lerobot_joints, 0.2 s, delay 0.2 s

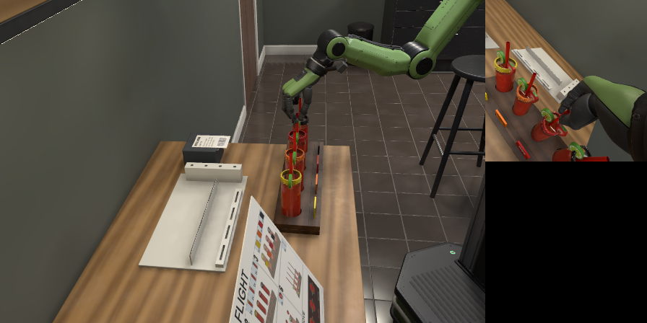R joints 30 2 84 -78 6, 639 -176 1046, -1 3 -100, 99 -10 -1, 0, tips 15 38 124, 24 54 125, 6 52 126, -10 40 65. Torso joints 890. Base. Camera 1083 879 1644, -21 -81 -55, -96 28 -6
{"j1.pos": 29.8, "j2.pos": 2.3, "j3.pos": 84.2, "j4.pos": -77.6, "j5.pos": 5.9, "grip.pos": 0, "thumb_x.pos": 15.4, "thumb_y.pos": 38.4, "thumb_z.pos": 124.4, "index_x.pos": 24.2, "index_y.pos": 54.1, "index_z.pos": 125.3, "middle_x.pos": 6.2, "middle_y.pos": 52.3, "middle_z.pos": 125.5, "ring_x.pos": -9.6, "ring_y.pos": 40.2, "ring_z.pos": 64.9, "t1.pos": 890.3, "forward.pos": 0.0, "left.pos": 0.0, "turn_left.pos": 0.0}

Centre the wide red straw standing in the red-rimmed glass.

{"j1.pos": 29.7, "j2.pos": 2.3, "j3.pos": 83.9, "j4.pos": -77.2, "j5.pos": 5.9, "grip.pos": 0, "thumb_x.pos": 15.4, "thumb_y.pos": 39.6, "thumb_z.pos": 124.0, "index_x.pos": 23.9, "index_y.pos": 53.1, "index_z.pos": 124.9, "middle_x.pos": 6.1, "middle_y.pos": 50.9, "middle_z.pos": 125.9, "ring_x.pos": -9.6, "ring_y.pos": 40.2, "ring_z.pos": 64.8, "t1.pos": 890.3, "forward.pos": -0.1, "left.pos": 0.0, "turn_left.pos": 0.0}
